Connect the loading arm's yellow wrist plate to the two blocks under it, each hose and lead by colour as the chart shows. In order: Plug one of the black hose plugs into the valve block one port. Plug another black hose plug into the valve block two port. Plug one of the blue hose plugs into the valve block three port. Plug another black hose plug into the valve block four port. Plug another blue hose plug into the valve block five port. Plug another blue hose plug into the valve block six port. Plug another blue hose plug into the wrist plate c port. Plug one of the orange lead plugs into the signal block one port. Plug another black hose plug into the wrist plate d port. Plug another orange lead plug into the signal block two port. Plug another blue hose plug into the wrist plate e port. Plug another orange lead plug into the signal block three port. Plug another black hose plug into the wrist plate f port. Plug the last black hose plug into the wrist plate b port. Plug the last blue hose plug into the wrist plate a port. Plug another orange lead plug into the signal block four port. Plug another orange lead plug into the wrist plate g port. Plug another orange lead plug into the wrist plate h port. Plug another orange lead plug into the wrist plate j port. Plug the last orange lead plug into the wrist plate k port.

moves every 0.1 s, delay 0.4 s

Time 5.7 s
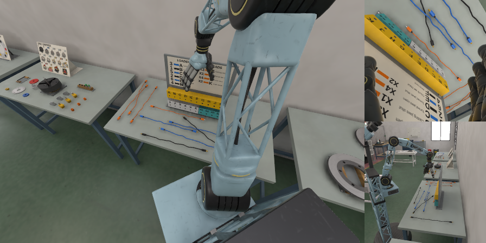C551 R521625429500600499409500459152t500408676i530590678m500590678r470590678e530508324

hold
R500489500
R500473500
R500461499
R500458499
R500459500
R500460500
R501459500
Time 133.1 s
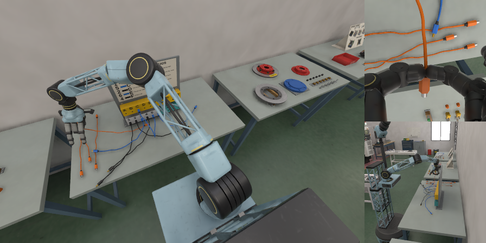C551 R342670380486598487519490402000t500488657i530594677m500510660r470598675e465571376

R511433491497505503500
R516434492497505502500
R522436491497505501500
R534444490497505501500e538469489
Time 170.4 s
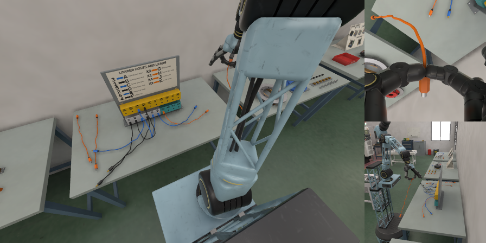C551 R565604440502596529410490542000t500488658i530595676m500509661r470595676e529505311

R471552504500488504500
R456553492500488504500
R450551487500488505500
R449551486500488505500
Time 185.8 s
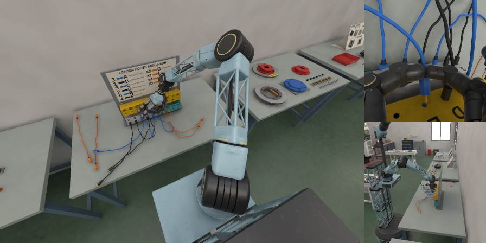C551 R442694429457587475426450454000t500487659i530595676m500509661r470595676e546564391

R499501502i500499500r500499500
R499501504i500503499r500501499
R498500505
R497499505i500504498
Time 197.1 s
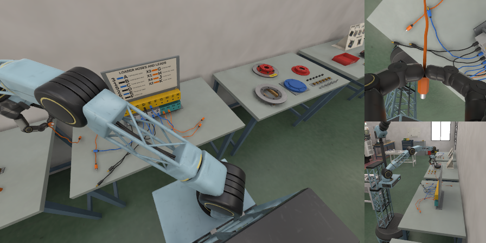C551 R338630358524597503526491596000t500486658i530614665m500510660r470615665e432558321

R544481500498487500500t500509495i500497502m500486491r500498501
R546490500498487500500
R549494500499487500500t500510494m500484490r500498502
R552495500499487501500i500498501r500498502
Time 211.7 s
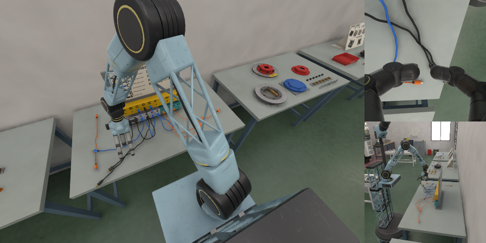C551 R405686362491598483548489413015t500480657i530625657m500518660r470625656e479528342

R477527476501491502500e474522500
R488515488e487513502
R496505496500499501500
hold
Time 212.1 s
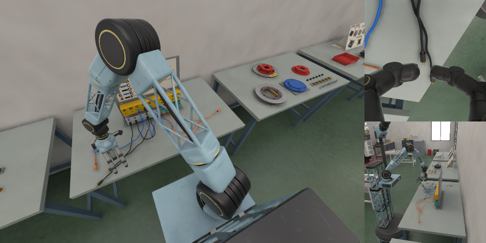C551 R387702344495599484572493431015t500480657i530625657m500518660r470625656e461542345

hold
R502519501500499500500
R503538501500498501500e486525515
R502546501e485531519
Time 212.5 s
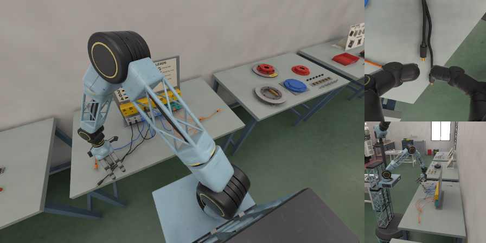C551 R383706341494599484575494434015t500480657i530625657m500518660r470625656e457546345

R502538502e487527514
R502526500e489519507
R500518500t500501500m500499500e492512503
R500511500t500505500m500495500e495507501
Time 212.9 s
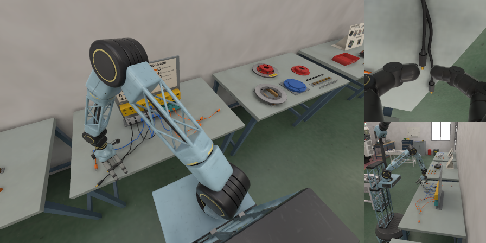C551 R384719341494598484576494435015t500480657i530625657m500518660r470625656e453554350

R501506500e497504500
Re499501500
Rt500504500m500496501
Rm500496501
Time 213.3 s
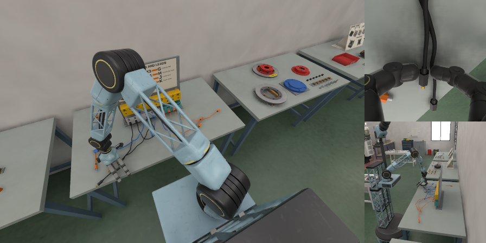C551 R384728341494598484576494435013t500481657i530625657m500516660r470625656e449560353

R500501500t500499500m500501501
R499501500t500502498i500498502m500496498r500497503
R499500500i500496504m500495498r500495504
R500498500t500503499i500495504r500494505
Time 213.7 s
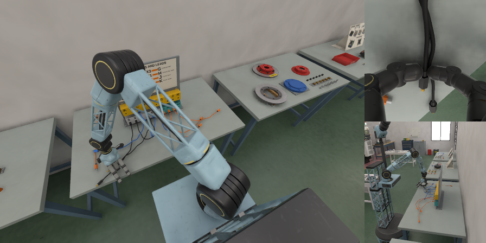C551 R384728341493598484576494435005t500485658i530625657m500513659r470625656e449561353

R501494500m500496499
R501489500t500503499r500497502
R500484500t500504498i500497502m500495497r500497502
R500482500i500496503m500495498r500497503
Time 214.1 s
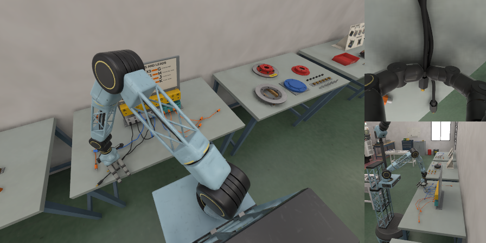C551 R384728341493598484576494435003t500485657i530623659m500511659r470621660e449561353

R500487500i500495504m500494497r500496503
Rt500504498i500495504r500494504
Rt500505498i500494504m500493497r500497502
Ri500494504m500492496r500495503
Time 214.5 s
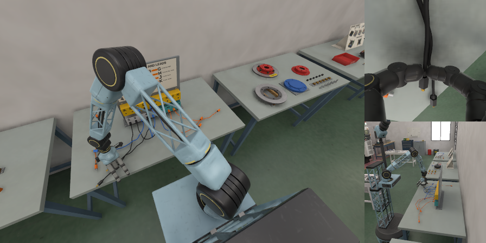C551 R384723341493598484576495435002t500486657i530618662m500511659r470617663e451558352

R500499500t500506497i500494504m500491495r500495503
R501492501i500495503m500490495r500493504
R502481503499501500500t500507496i500495503m500489494r500495503
R506473507497504501500i500496502r500495503e522483505
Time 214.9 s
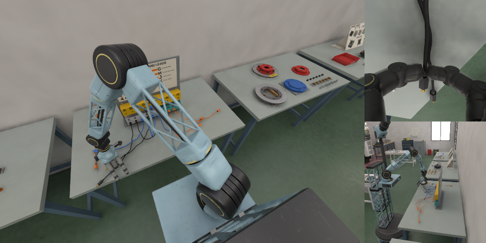C551 R384721341493598484576494435002t500486658i530611667m500511660r470612666e452556352

R511473513493508502500t500508496i500496502m500488494r500496503e532486517
R514475516490511503500i500496502m500487493r500496502e540491528
R515476519488513504500t500509495i500498501m500486492r500498501e544494534
R518475521489515504500t500509495i500501500m500486492r500500499e548494532
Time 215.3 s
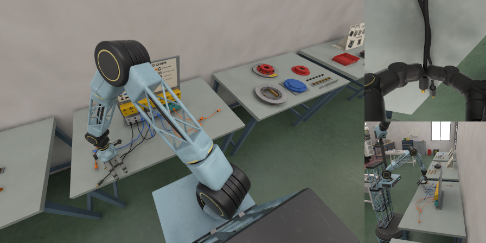C551 R385714343492598483574494433001t500486658i530605671m500511660r470605671e457551352

R521475524489518504500t500510495i500502499m500485491r500503499e551493529
R523476526490519504500t500510494i500503498m500484490r500504498
R524477527490521505500i500503498m500483490
R525477529490523505500t500511493m500482489r500502499
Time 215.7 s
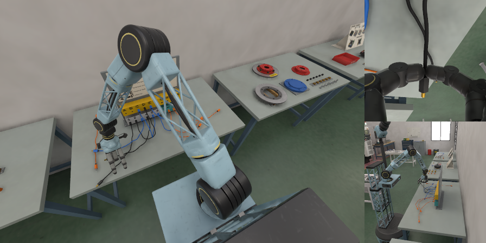C551 R390705348485595472563488424000t500487658i530602672m500510660r470602673e469548360

R526477529490523504500
R525480528489523504500t500512493m500481488
R524483527488523504500e553501514
R525485528488524504500t500513492i500499501m500480487r500499501e553503512
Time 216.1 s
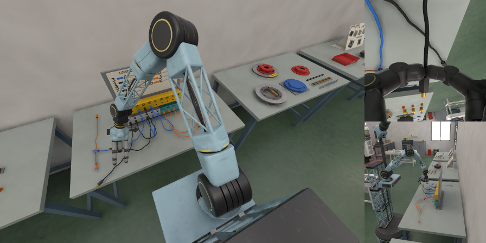C551 R400693360468589467536479409000t500487658i530606670m500510660r470606671e496543371

R527485531487525504500m500479486r500498501e555505511
R529487532485525504500e556508510
R531489535485526503500t500514491i500498501m500477485e554508507
R534492538486527502500r500498501e550506503
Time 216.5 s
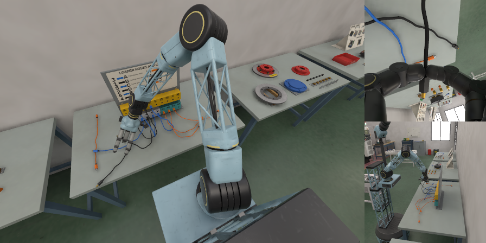C551 R409686370454582467509467406000t500488658i530606670m500510660r470607670e513542375

R536494540489528500500i500498501m500476484
R537496542493527497500t500515490i500498501m500475483r500498501
R538498543496524492500e510481480
R538499545498522486500t500516489i500498501m500474481r500498501e482470473
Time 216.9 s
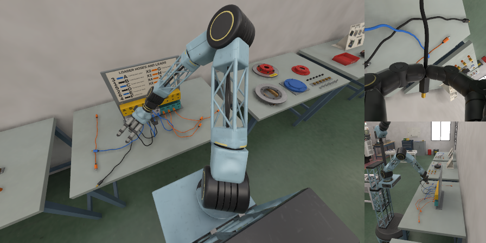C551 R423680386438573473473447420000t500488658i530604672m500510660r470605671e539544378

R535501544497517482500e461471474
R531504541495513480500t500517488i500498501m500473480r500497501e454480482
R528510539495511479500e457492493
R526518539499511482500t500518488i500497502m500472479r500498501
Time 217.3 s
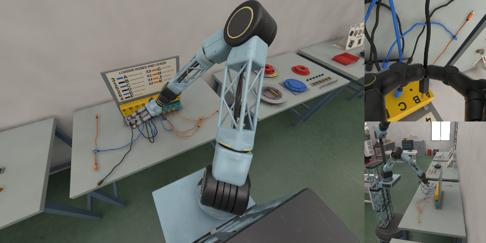C551 R437679402437577488445445438000t500488658i530603672m500510660r470603672e547540373

R519524538503509486500
R507522532504505491500t500519487i500497501m500470478r500498501
R498515525
R497507513t500520486i500498501m500469476r500497501
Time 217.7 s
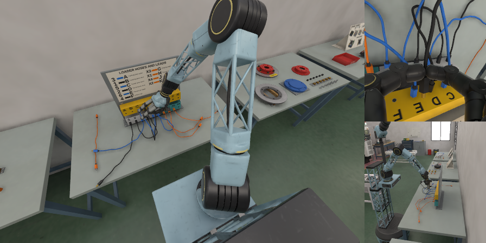C551 R451682419457590493421459454000t500488658i530601673m500510660r470600674e532533367

R498502504
Rt500521485i500498501m500468475r500498501
hold
R501500500500500500500
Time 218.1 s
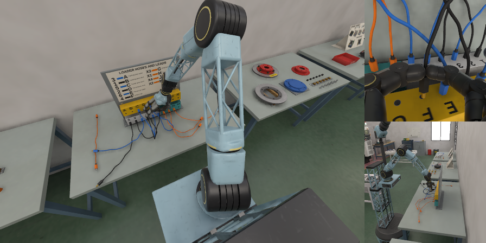C551 R454690432466594498414469459000t500488658i530597675m500510661r470598674e523537371

R501500500
R500501501498498501500
R500502503494496501500
R501503504492494502500i500499501r500499501
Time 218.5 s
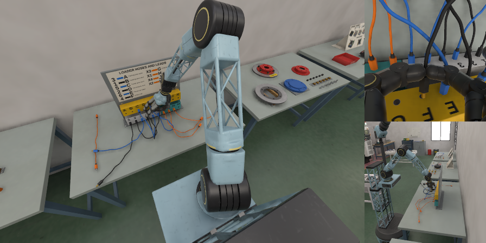C551 R453690432467594499414469458000t500488658i530595676m500510661r470596675e521538372

R500503504492494502500
R500502504493494502500
R499502505493495501500
R499502506495497501500
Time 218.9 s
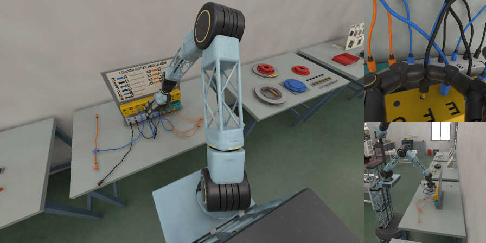C551 R453691432465593491417465456000t500488658i530595676m500510661r470596676e524541376

R498501505
R498500505
R497499505
R497497504504502500500
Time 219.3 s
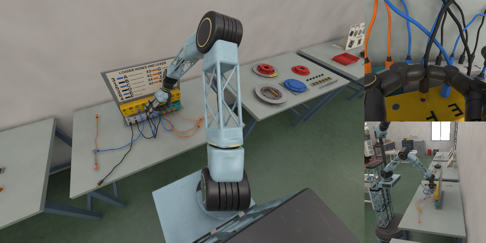C551 R453692434465591480421459454000t500488658i530594677m500510661r470595676e525547381

R498494501509504501500
R498491500513506502500
R498491500515507503500
R499492501515507503500
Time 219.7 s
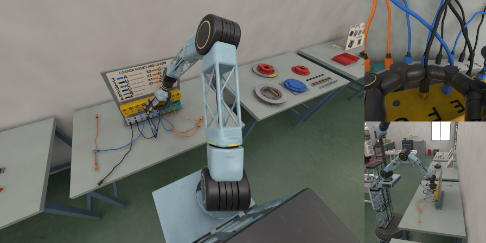C551 R452692436464591480421459454000t500488658i530594677m500510661r470595676e525549382

R499493501515506502500
R501496504508503500500
R501498506498499497500
R500498509494498496500
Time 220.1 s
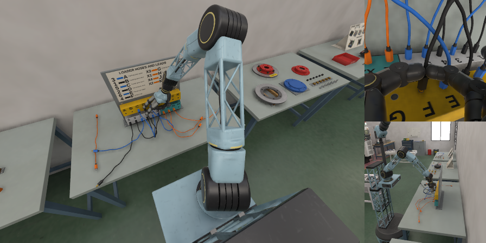C551 R451690436461592499418465455000t500487660i530594677m500510661r470595676e526542376

R498498512
R496498511500500499500
R494498512e491502501
R495497512
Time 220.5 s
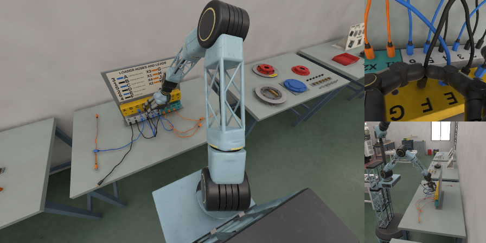C551 R451689437463593503417468455000t500487660i530594677m500510661r470595676e524539374

R497494510
R498495510
R499498510
R499498508
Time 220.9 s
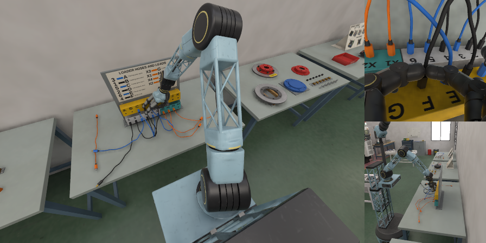C551 R450690438464593501417469455000t500487660i530594677m500510661r470595676e521540375

R500498505
R500498503
hold
hold
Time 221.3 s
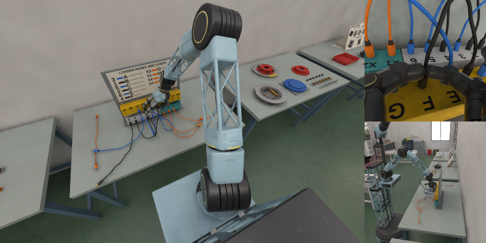C551 R451690439464593501417469455000t500487660i530594677m500510661r470595676e521540375

R501498503i500501499m500468476r500501499
R501498502t500514489i500511494m500479484r500510495
R501497501t500500496i500517491m500496495r500523486
Rt500493499i500522487m500507499r500522486
R501497500t500492499i500519487m500509499r500516489
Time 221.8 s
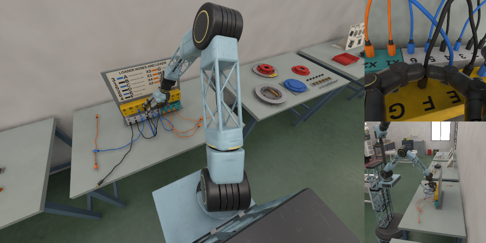C551 R451690438464593502417469454000t500487660i530594677m500510661r470595676e522540374

R501496498t500493499i500513490m500509500r500511492
R500490492t500497499i500508493m500504500r500507494
R498483485500499500500r500504496
R492480469500494499500t500501500
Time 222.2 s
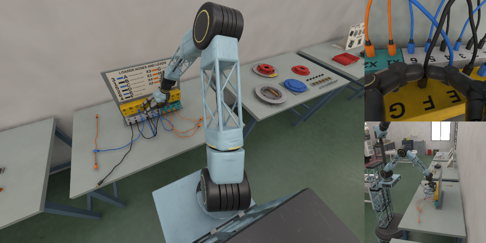C551 R451689438464593502417469454003t500485659i530610668m500511660r470613666e522539374

R484483454500488499500r500505496
R474489445501482498500r500505496
R468495443501478497500
R463499443501475497500e477493487
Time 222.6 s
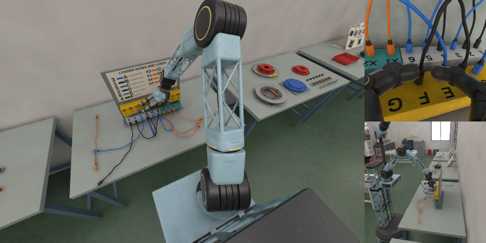C551 R451685435464593502417469454016t500479657i530623658m500519660r470622660e523536370

R461501444502474497500
R461501445502472498500
R461501445502470498500
R460502445503469498500
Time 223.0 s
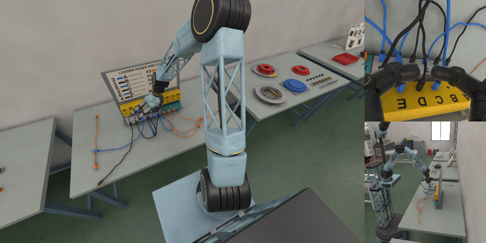C551 R439680411468594494432473432015t500480658i530624657m500519660r470624657e516529361

R459502444504468498500
R460501444504468498500
R461501446503469499500e467504492
R461502446503469500500
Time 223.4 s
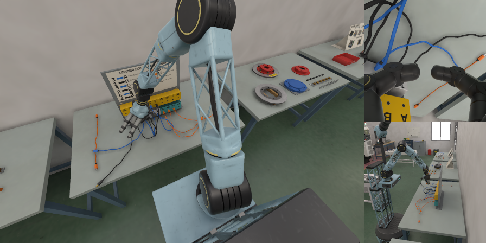C551 R425680391474596487460477411015t500480658i530624657m500519660r470625657e508528358

R460504445504469500500
R461509445504469501500
R462514447504470501500
R464522449503472501500
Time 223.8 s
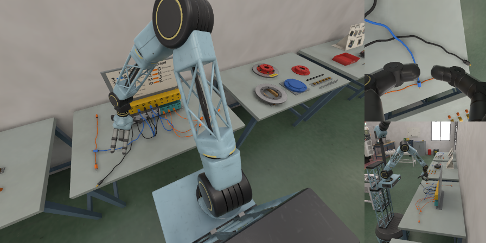C551 R407682365484597482510483402015t500480658i530624657m500519660r470625657e491530354

R465528451503474502500
R468535454502477502500
R471537459502480502500e455529491
R476534466502485502500
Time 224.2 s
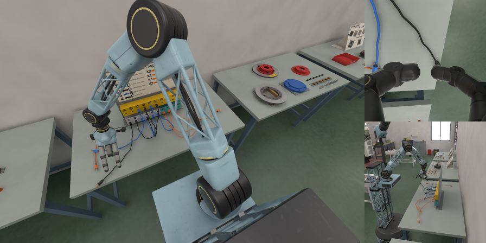C551 R391686343492598482552489415015t500480658i530624657m500519660r470625657e475537352

R482526474501490502500
R491514486501495502500
hold
hold
